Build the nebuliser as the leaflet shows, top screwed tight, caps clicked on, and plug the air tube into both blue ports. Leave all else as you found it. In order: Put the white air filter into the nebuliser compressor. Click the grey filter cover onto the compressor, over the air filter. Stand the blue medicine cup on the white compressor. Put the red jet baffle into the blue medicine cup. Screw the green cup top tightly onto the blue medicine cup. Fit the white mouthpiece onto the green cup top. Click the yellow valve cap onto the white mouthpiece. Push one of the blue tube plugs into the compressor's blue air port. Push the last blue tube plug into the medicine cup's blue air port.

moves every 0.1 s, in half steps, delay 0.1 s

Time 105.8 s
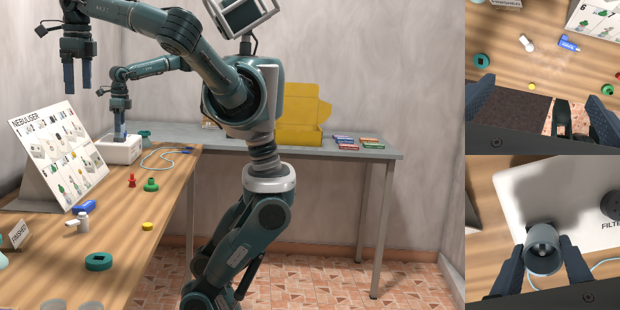C514 R393589700499600500503500600041e454521743 L407532547500600500503500600110e472493516

R501538502
R501522502
R501506502
R500502500
hold
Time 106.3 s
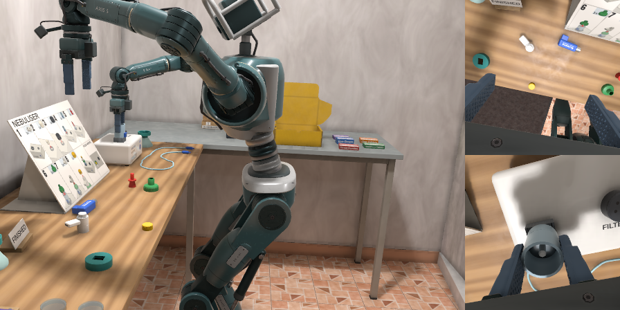C514 R393590700499600500503500600041e454521743 L406533547501600500503500600110e472493516

R500502500
hold
R500502500500500497517
hold
R500500500
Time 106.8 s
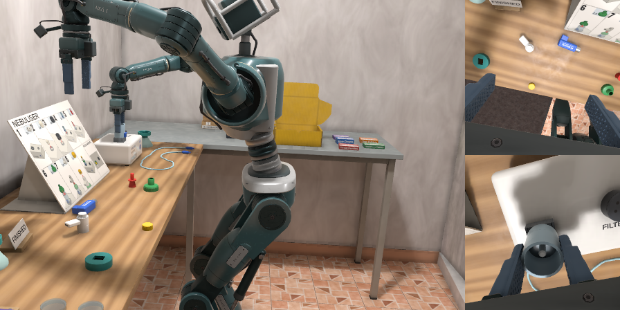C514 R393590700499600500503500600045e454521743 L406532547501600500503500600110e472493516

R500496500
R500490500
R500466500
R503440493
R516432460e500464490
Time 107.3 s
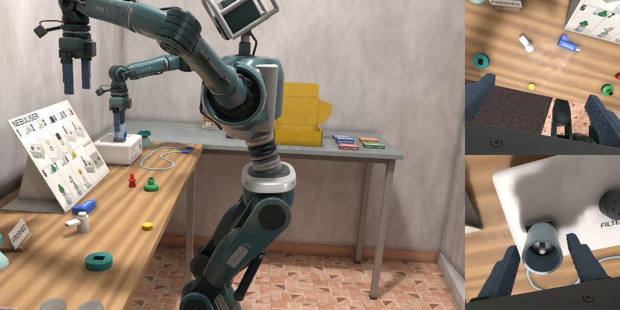C514 R393585700500600500503500600058e454519743 L406532547501600500503500600110e472493516

R531440422e491458477
R541462395
R546482384
R546500382
R546512382
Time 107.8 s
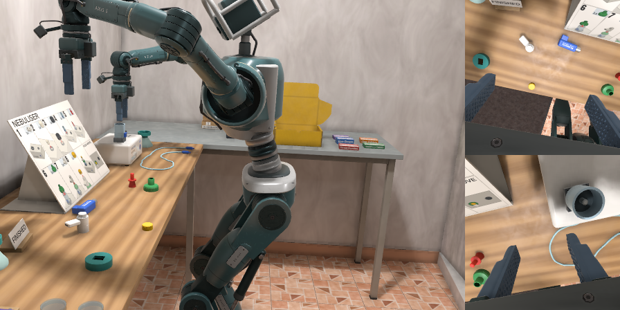C514 R402574677500600501503499600058e448511734 L406533547501600500503500600110e472493516

R546528384e459494436
R543542388e458502430
R541558395e457512425
R538570402e459522421
R536580409
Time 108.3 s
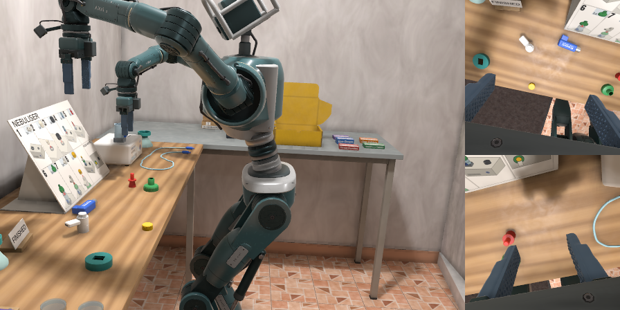C514 R414585648500600501503499600058e437513714 L406532547501600500503500600110e472493516

R532582416
R525572435
R518556456498498501500
R508530477
R503510493
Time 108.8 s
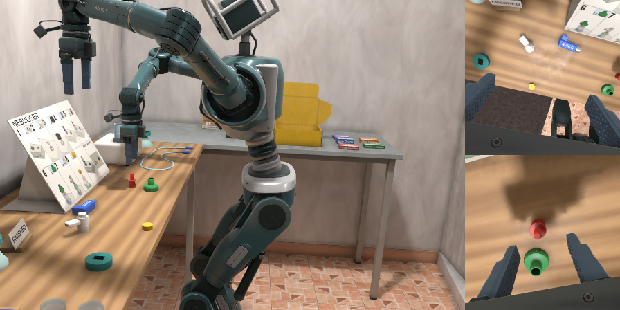C514 R421603630500600501502499600058e431521699 L406533547501600500503500600110e472493516

R500500500
hold
hold
hold
R498498501
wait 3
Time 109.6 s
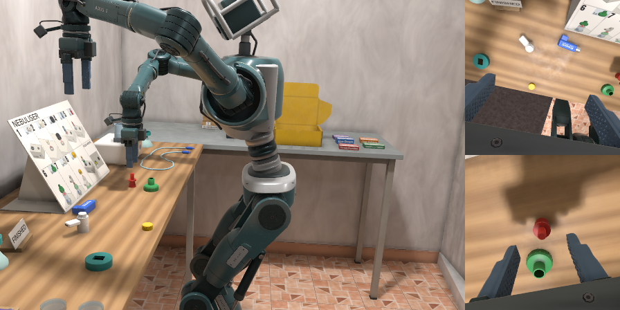C514 R421603630500600500502500600058e432521700 L406533547501600500503500600110e472493516

R500522500500500500478
R500544500
R500548500
R502540499
R502524499
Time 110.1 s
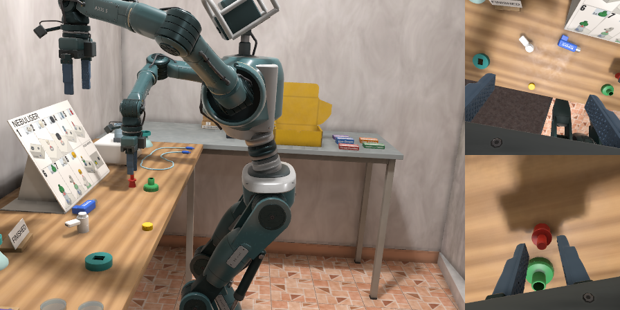C514 R421612630500600500502500600036e431527698 L406533547501600500503500600110e472493516

hold
hold
hold
R500500500500500500473
hold
hold
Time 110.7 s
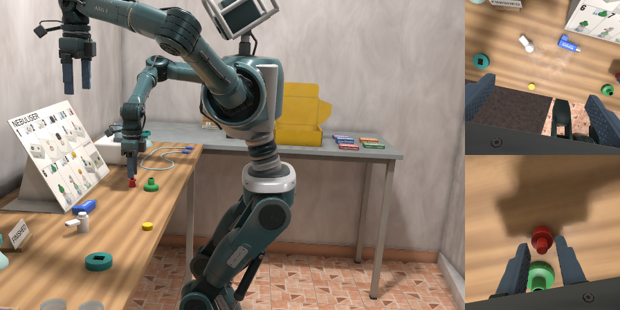C514 R421613630500600500502500600023e431527698 L406533547501600500503500600110e472493516

hold
hold
hold
R500480503
R500446503
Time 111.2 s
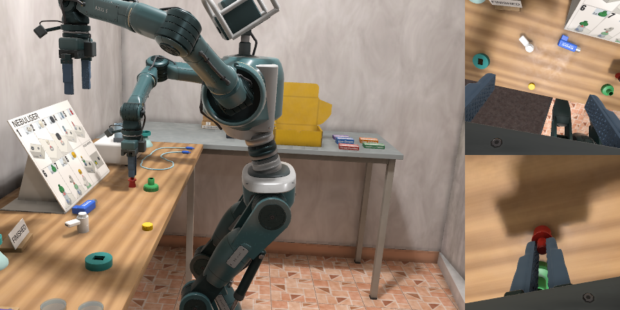C514 R421612630500600500502500600011e431526698 L406533547501600500503500600110e472493516

R493414515e511446526
R487394534e518438543
R478386552e527436559
R475388565
R471402580
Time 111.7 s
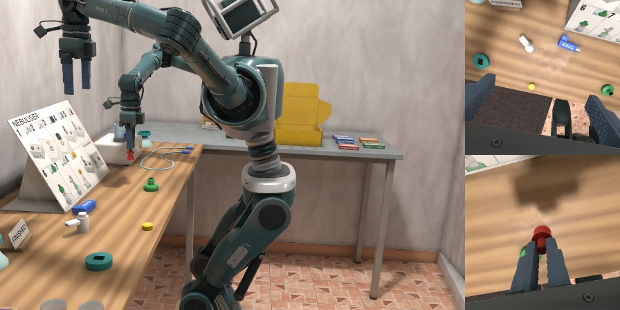C514 R417585640500600500502500600011e436511711 L406533547501600500503500600110e472493516

R464422594
R459440608
R454458616
R452470620e543500568
R453478621
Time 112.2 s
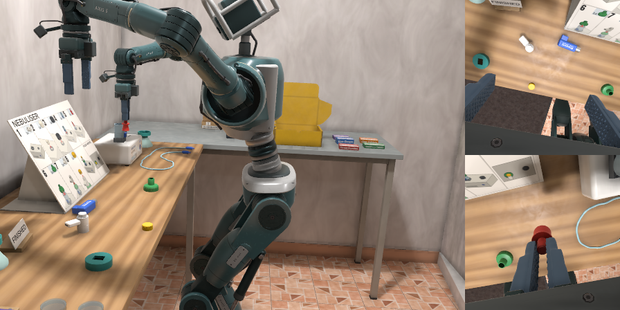C514 R406570668500600500502500600011e447509731 L406532547501600500503500600110e472493516

R453484621
R453492621
R457496609
R465498589
R478500555
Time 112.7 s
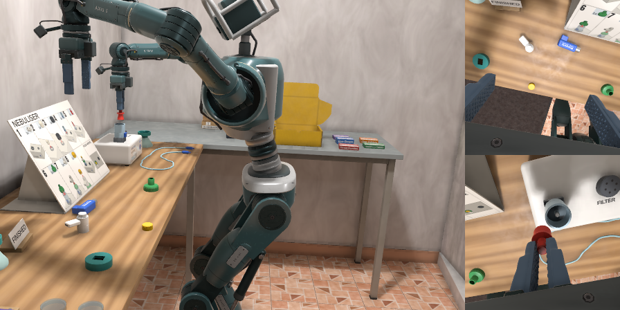C514 R394567698500600499502501600011e455513742 L406532547501600500503500600110e472493516

R490500524
hold
hold
hold
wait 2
R500500497
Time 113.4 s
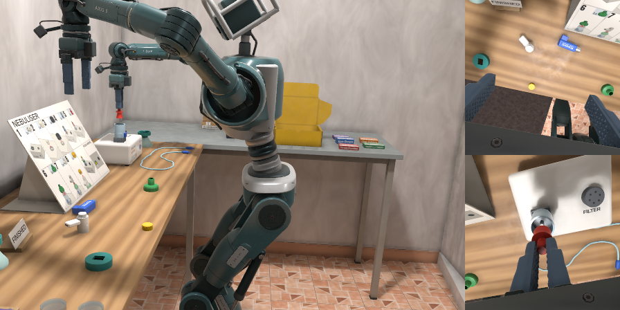C514 R393567701500600500502500600011e456513743 L406533547501600500503500600110e472493516

hold
hold
hold
R500520500e500500500
R500538500
R500542500
